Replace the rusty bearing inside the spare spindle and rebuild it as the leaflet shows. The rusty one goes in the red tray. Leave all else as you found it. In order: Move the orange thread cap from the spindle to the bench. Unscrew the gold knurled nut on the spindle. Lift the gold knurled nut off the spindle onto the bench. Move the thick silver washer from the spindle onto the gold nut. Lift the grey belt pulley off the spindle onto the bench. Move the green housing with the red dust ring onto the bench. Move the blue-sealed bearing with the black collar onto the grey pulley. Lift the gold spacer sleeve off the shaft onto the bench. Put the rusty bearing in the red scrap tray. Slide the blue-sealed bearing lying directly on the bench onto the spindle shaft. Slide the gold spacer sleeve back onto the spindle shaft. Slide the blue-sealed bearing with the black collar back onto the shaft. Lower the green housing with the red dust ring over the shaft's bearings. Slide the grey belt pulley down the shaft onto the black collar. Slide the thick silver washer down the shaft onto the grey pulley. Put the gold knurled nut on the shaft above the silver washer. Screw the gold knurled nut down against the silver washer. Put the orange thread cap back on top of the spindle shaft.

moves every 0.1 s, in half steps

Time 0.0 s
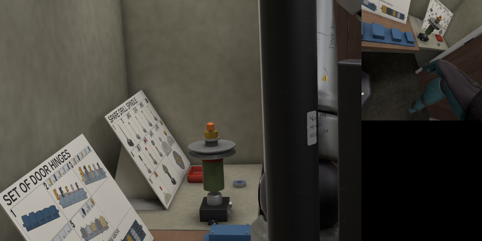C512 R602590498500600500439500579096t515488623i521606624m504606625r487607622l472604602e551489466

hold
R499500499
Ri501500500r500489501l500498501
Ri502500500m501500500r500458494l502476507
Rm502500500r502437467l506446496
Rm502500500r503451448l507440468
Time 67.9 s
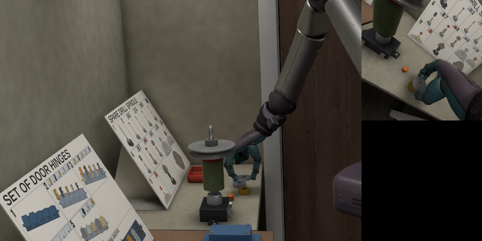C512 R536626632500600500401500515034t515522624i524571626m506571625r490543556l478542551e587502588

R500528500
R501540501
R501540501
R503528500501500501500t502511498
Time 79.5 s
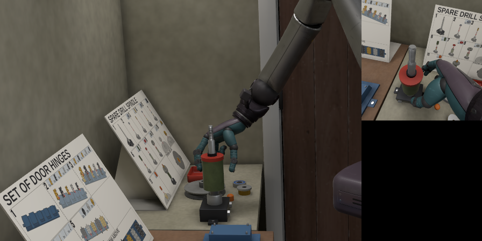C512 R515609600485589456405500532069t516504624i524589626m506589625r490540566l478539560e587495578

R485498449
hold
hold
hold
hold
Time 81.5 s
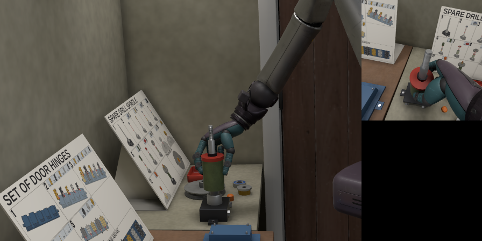C512 R514609595485588456405500532044t515517624i524577625m506577625r490541558l479539553e587494576

R503480500
R503462500r500501498l500501499
R503444500
R503420503
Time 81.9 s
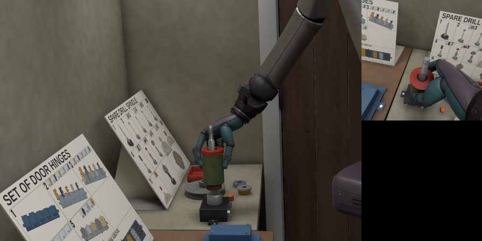C512 R514603595485588456405500532044t515517625i524576625m506577625r490542556l478540552e589492573

R503404503r499502499l500501499
R504386501
R503372500
R503360500
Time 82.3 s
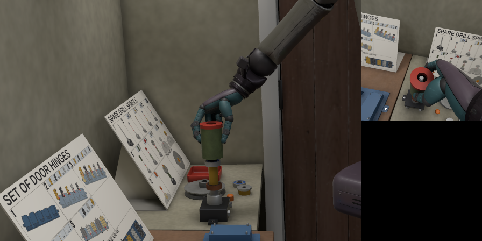C512 R514585595485588456405500532044t515517625i524576625m506577625r490543556l478541551e595487563

R501356501
R499358504
R497364509
R492380517500498500500
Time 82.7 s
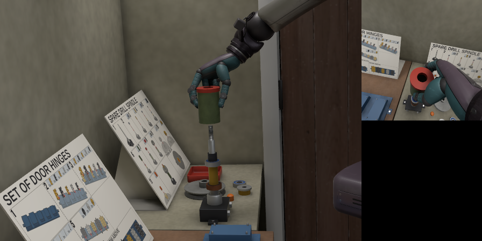C512 R513562596485588456405500532044t515517625i524576625m506577625r490543556l478541551e602483554

R488398524
R480430533500496500500
R471460542499494501500e464512529
R466498547499490501500
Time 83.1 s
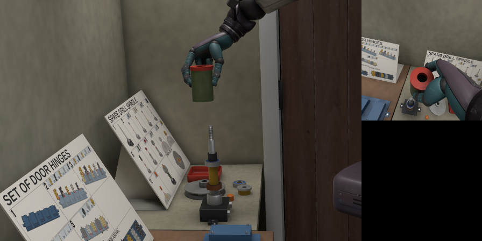C512 R509552602486588455404500530044t515517625i524576625m506577625r490543556l478541551e601483555

R463530550499488501500
R466564550500488500500
R467590549500488500500
R471612544500488500500
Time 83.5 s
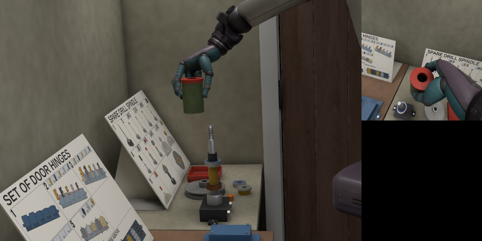C512 R503563610490588454403500523044t515517625i524576625m506577625r490543556l478541551e592488566

R473624537500488500500
R479632530499490501500
R485636524501492501500
R492638517501494501500t504546482i497475493
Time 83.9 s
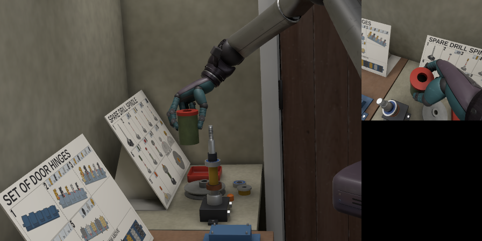C512 R499586615492588453401500517044t515517625i524576625m506577625r490543556l478541551e583498578

R496638510501496501500e459562558
R500636506e462562555
R501632501e464564552
R503620500
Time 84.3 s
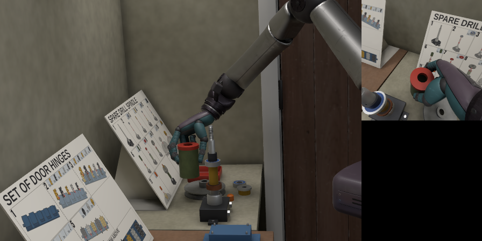C512 R498609616493588453401500515044t514517624i523576625m506577625r490543556l478541551e576508587

R503606500
R503586500
R503570500
R503550500
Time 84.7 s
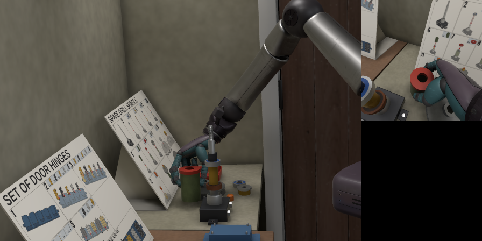C512 R498624616493588453401500515044t514517624i523576625m506577625r490543556l478541551e573516594

R503534500
R503518500
hold
hold
hold
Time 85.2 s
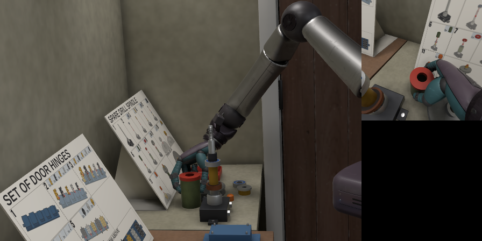C512 R498628616493588454401500515045t515517625i524576625m506577625r490543556l478541551e573519596

R504504498t502525495i499487498m500487497
Rt499500500i500499500m500499500
R504502498t500498500i500502500m500502500
Rt500496500i500504500m500504500
Rt500489499i499510500m500510500r500499502l500500501
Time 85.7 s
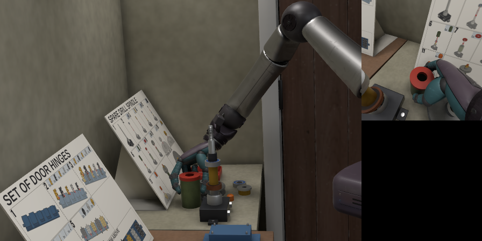C512 R498628616493588454401500515053t515513625i524581626m506581626r490543556l478541551e573519596

Rt500487499i499515499m500515499r501496503l500499504
R501496499t500492500i500508500m500508500r500499505l500499503
R501494499t500498500i500501500m501500500r500499503l501498505
R501480499t500502500r500501505l501500503
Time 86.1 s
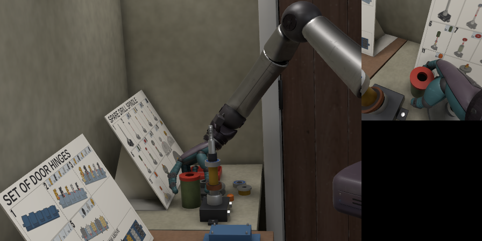C512 R498628616493588454401500515072t514503624i523590625m506590625r490541561l478539556e573519596

R503460500i500498500m500498500l500500503
R503430500r500501503l500500502
R503408500r500500502l501499502e512450462
R501408499l501500501
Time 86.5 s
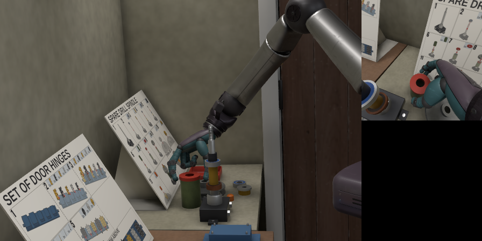C512 R498617616493588454401500516069t514505624i523589625m506589625r490541565l479539559e575514593

R501424499r500499501l501500501
R501452499r500499501
hold
hold
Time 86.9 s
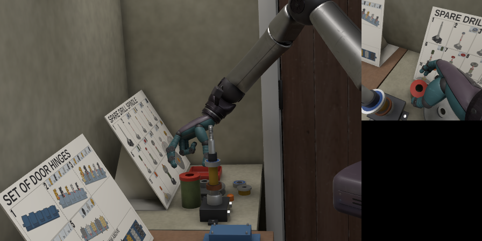C512 R498609616493588454401500515069t515505624i523589625m506589625r490540566l479539560e576509589

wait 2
R503498500i500501500m500499500
Rt500496501i498505501m499487496
Rt500490500i495511500m499466481
Rt500486499i493513498m500461463
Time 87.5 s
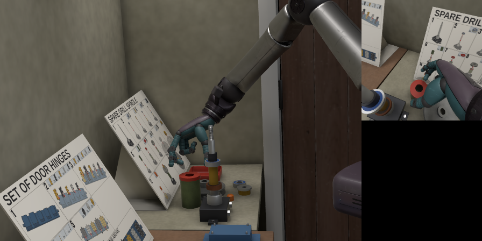C512 R498609616493588454401500515067t514498625i520598626m505562612r490540566l479539560e576509588

Rt501488498i494510497m501472460
Rm501489474
hold
Ri500501500m500499494
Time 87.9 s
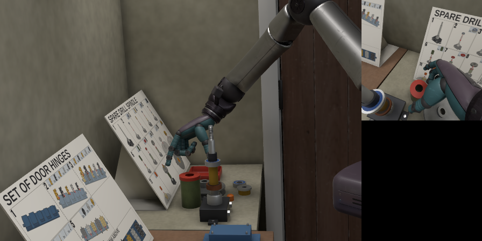C512 R498609616493588454401500515071t515488623i515606623m506544578r490540566l479539560e576509589

Rt500499500
Rt500506502i500494502m500500497
R518494498500504500500t500518502i500481502
R540488496500508500500t500516501
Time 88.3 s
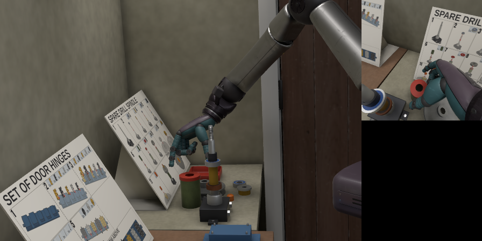C512 R499609616492588454401500516053t515500625i515592626m506543575r490540566l479539560e576508588

R570478481500516500500t500511500i500488500
R594468463500522500500t500510500
R586468430500524500500t500506500i500495500
R564472404500520500500t500504500i500495500
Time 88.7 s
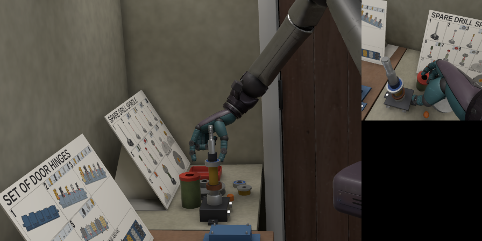C512 R512604609486588455404500528037t515511625i515584625m506544575r490540566l479539560e586499582

R530484399500514500500i500498500
R507492412t501515498i501485498m500500498r500500499l500500499
R496496444t500502500i500496500m500500499r499500500l500499500
R495498470i500502500m500500501
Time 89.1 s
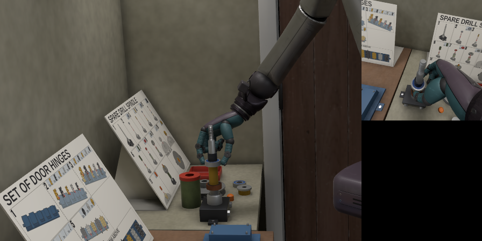C512 R514603596484588456405500533027t516517624i516575625m506544573r490540566l479539560e591492574

Ri499507501m500500501r500500501
hold
Rl500501500
hold
R504498498t500511500i500490500
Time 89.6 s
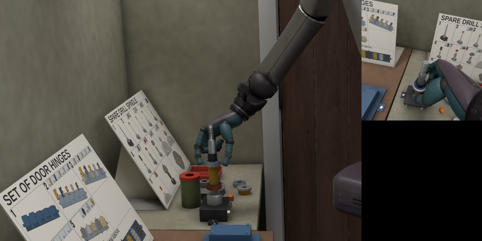C512 R513603595485588456405500532033t515514625i515580626m506544574r490540566l479539560e591492574

R506498500t500512500i500488500
R506498500500498500500t500503499i500497499
Rt500510498i501490498m500500498r500500498l500500498
Rt502520494i503479494m500500497r500500497
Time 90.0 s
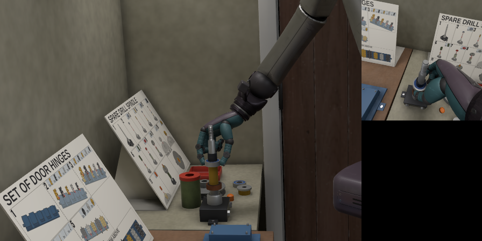C512 R514603595485588456405500532020t515522624i515572625m506543573r490540565l478539559e591492574

Rt502528492i504472492m500500497r500500497l501500497
Rm500500497r500500497
R503496500t502527492i503472491m500500497r500500497l501501498
R504492498m500500497r500500497l501500498
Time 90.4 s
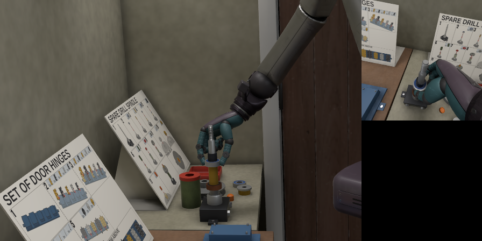C512 R514603595485588456405500532019t515523624i515571625m506544569r490540562l479540556e591492574

R504478498t503527491i503473491m500500497r500500497l500500498
R504458498500502500500
R503430500m500500497r500501497l500500498
R503404500
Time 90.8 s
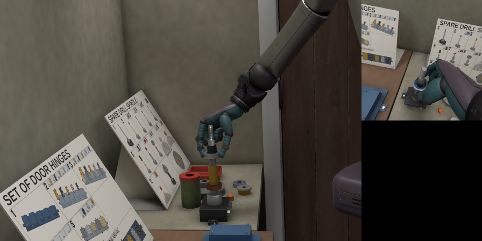C512 R514595595485588456405500532019t515524624i515572625m506544565r490540558l479540553e593489570

R504380501m500500497l500501498
R503366503
R502360507500498500500m500501499r499501499l500501499
R500372517500494500500
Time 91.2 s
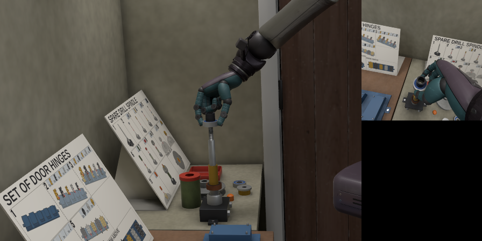C512 R514574596485588456405500532019t515524624i515571625m506544563r490541557l478541552e600484559

R498402537500486500500
R494446558500480500500m500501499r500501499l500501499e471514533
R491496582499472499500
R487540595497468500500
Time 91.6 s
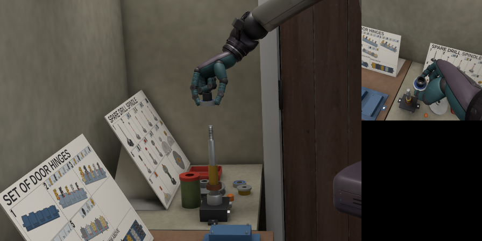C512 R512566606491589454402500520020t515524624i515571625m506545562r490542556l478542551e598485562

R487572604499466501500
R488590605499466501500
R488598602501464501500
R488604596500466500500
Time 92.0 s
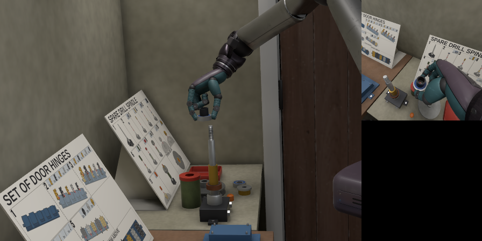C512 R510580623500588453400500500020t515524624i515571625m506545562r490542556l478542551e587498582

R488610591500468500500
R490618579499474501500
R493626565500478503500
R494628550501484501500
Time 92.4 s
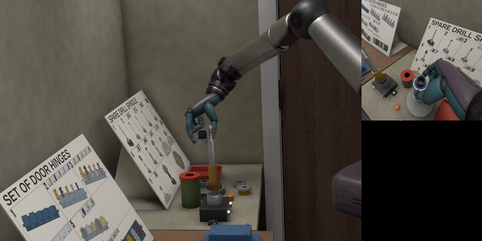C512 R508600636507588453401500485020t515524624i515571625m506545562r490542556l478542551e579518600

R496622533501488501500
R499606521e475584535
R502582510
R503554503
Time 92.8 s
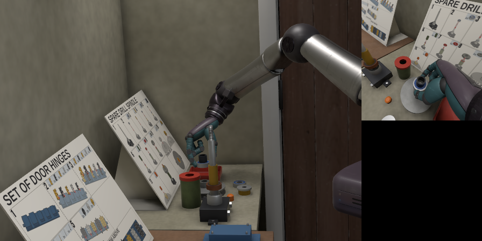C512 R508618640509588454402500481020t515524624i515571625m506545562r490542556l478542551e575533607

R503528500
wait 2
R501498499
hold
R501498499
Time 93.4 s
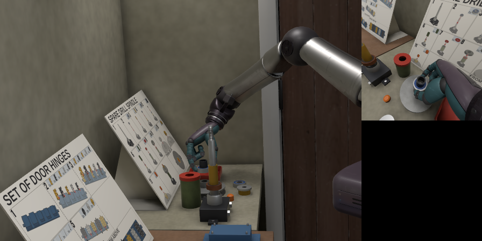C512 R508620640509588454402500481020t515524624i515571625m506545562r490542556l478542551e574535607

R501510499
R501524499
R500538497
R501542499
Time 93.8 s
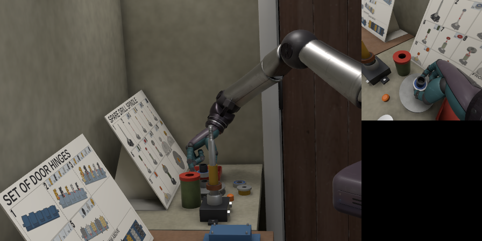C512 R508625640509588454402500481020t515524624i515571625m506545562r490542556l478542551e574537608

R503532497
R503518497
hold
R501500499
hold
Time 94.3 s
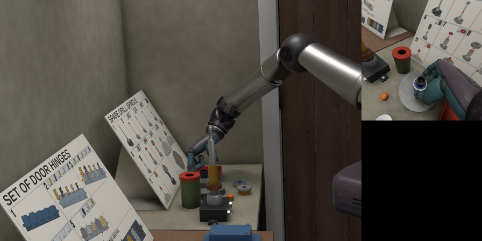C512 R508628639509588454402500481020t515524624i515571625m506545562r490542556l478542551e573539609

hold
R501500499500498500500t501517496i502483496
Rt500503500i500497500
R501498499t500498500i500502500
R501496499t500497500i500504500
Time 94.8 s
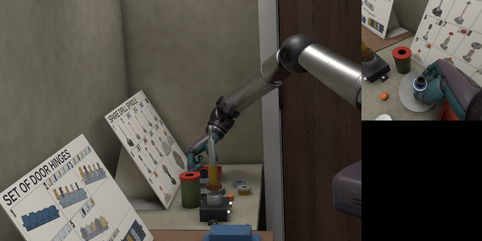C512 R508628639509588454402500480023t515521624i514574625m506545562r490542556l478542551e573540609

R501478499t500492500i500507500m500499502r500499502l500499501
R503454497500502500500t500490500i500508500m500499506r500497503
R506418494500504500500t500494500i501504500r500499506l501498505
R508390488500506500500m500500506r500499504l501499503
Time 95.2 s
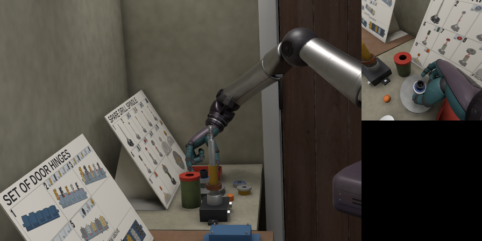C512 R508620639509588454402500482035t515513624i515581625m506544568r490540561l478540554e574536608

R514370477500512500500m500500506r500500503l501499505
R519366463500520500500m500499505r500500502l500499504e533380440
R528380444500530500500r500500502l500499504
R535406428500540500500r500500502
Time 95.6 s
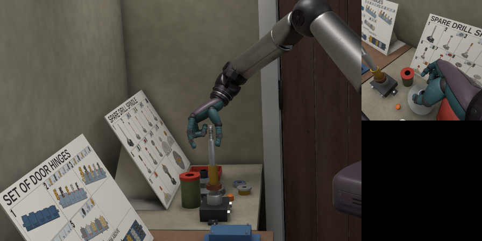C512 R511599633503588453400500494034t515513624i515580625m506543574r490540564l478539559e580517599

R541454420500544500500m500500501r500500502
R541502414500548500500r500500502
R535546406500544500500
R525568396500540500500
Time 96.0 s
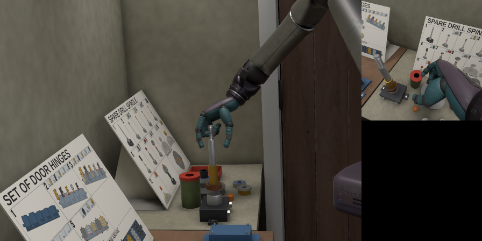C512 R516599618490588454402499520034t515513624i515580625m506543574r490540566l478539560e588500586

R509564384499530499500
R494548378499522499500e505474460
R485528391
R485512414501506499500
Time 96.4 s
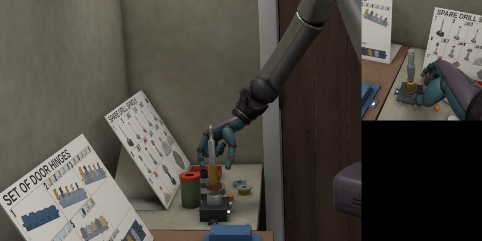C512 R515607600485588455405500532034t515513624i515580625m506543574r490540566l478539560e590495580

R489504448
hold
hold
hold
hold
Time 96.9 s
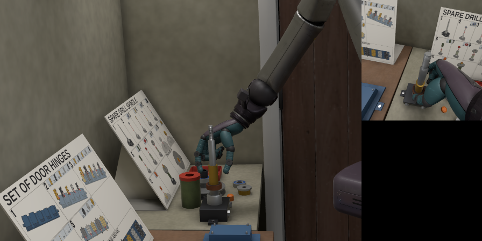C512 R513608595485588456405500532034t515513624i515580625m506543574r490540566l478539560e590494577

R503498500t500512500i500488500
R504498501
Rt500511500i500488500
Rt500510500i500493500
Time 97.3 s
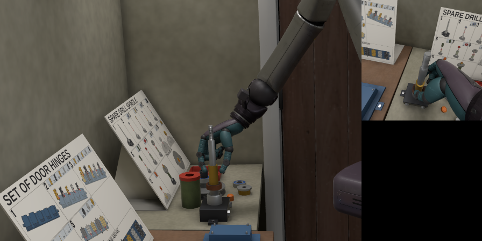C512 R514608595485588456405500532017t515524624i515569625m506543574r490540566l478539560e590494577

Rt500508500i500495500
Rt500504500i500495500
Rt500501499i500496499
Rt501508497i501490497m500500498r500501498l501501498
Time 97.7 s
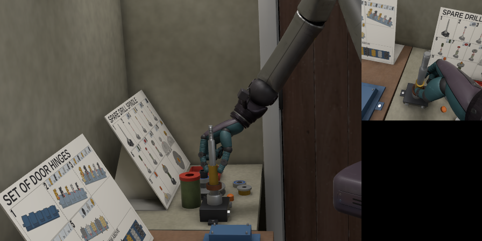C512 R514608596485588456405500532010t515529624i515564626m506543574r490540566l478539559e590494577

Rt501515495i502485495m500500497r500500497
Rt502516495i503484495m500500497r500500497l501501497
R504496498t502516495m500500497r500500497
Ri503484495m500500497r500500497l500500498
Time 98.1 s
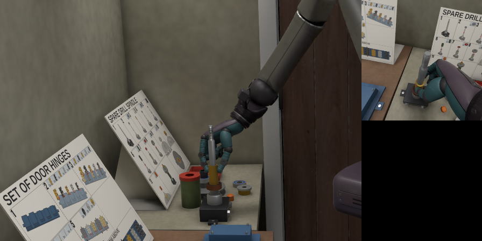C512 R514608595485588456405500532008t515531624i516563625m506543570r490540562l479540556e590494577

Rm500500497r500500497l500500498
R501494499m500500497r500500497l500500498
R501478499
R501456499i501483494m500500497r500501497l500501498
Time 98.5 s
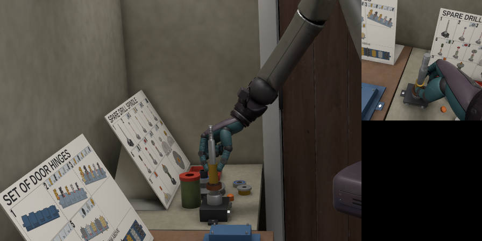C512 R514606595485588456405500532008t514531624i517564625m506544567r490540559l479540554e590494577

R503420500
R503392500t503515496m500500497l500501498
R503368500
R503358500m500501498r500501499l500501499
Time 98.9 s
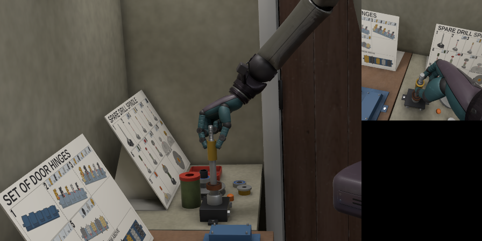C512 R514589595485588456405500532008t515530624i515563625m506544564r490541557l478541552e596488567

R503354500
R506356500
R513362498t502516495m500501500r499502499
R523376499500498500500
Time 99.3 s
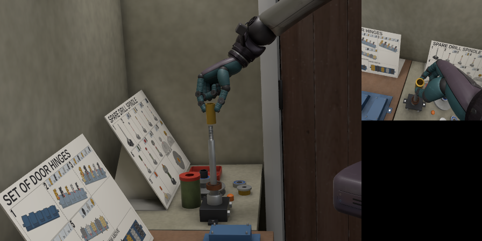C512 R514565595485589456405500532009t515530624i515563625m506545563r490543556l478542551e603483556

R545422499500494500500
R565476501499492501500
R582536501497490500500
R584578502499490501500
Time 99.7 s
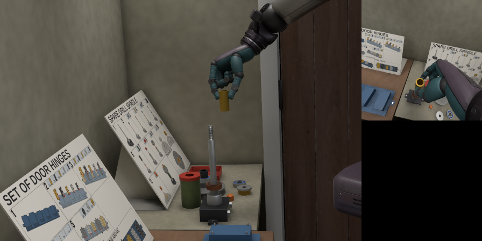C512 R525562596486588455404500528009t515530624i515563625m506545563r490543555l478542551e608481551

R579606507500490500500
R568622515500490500500
R552628527500490500500
R535632536500490500500
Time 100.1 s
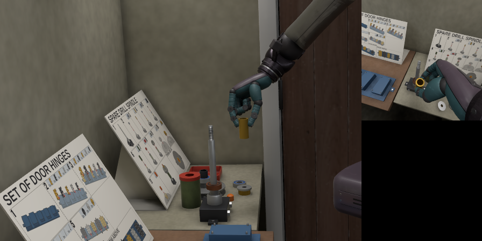C512 R535582598489588454403500523009t515530624i515563625m506545563r490543555l478542551e606483558

R514632546500490500500e443546609
R500632552500490500500
R491632553500492500500
R487634548500494500500
